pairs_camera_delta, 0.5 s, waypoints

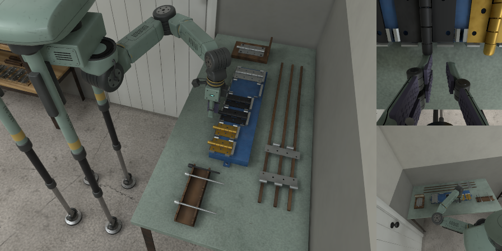R 94 -57 1149, -2 66 75, -30 71 -64, 20. Base. Camera 869, 0 -67 -75

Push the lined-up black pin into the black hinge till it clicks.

position x=-4 y=-6 z=-5 rotation rx=-0.1 ry=+0.7 rz=-1.0 | base forward=+0 left=+0 turn_left=+0.0
